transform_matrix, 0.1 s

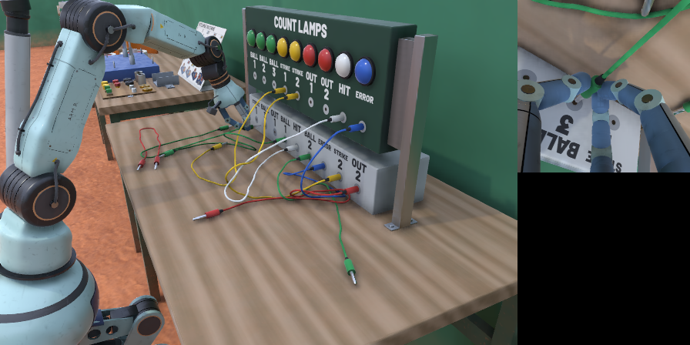R 555 217 48, 40 -2 -92, -7 100 -6, 5, tips 0 -22 145, 1 1 144, -8 0 146. Base. Camera 113 -923 473, 35 83 -43, 91 -41 -3
matrix: -0.913 -0.074 0.401 0.555 -0.090 0.996 -0.022 0.217 -0.398 -0.056 -0.916 0.048; gripper: 0.005; thumb: 0.000 -0.022 0.145; index: 0.001 0.001 0.144; middle: -0.008 0.000 0.146
base: 0.000 0.000 0.000

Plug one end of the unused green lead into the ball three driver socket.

matrix: -0.913 -0.074 0.401 0.569 -0.092 0.995 -0.027 0.218 -0.397 -0.062 -0.916 0.046; gripper: 0.029; thumb: 0.000 0.003 0.131; index: -0.029 -0.016 0.115; middle: 0.028 -0.016 0.114
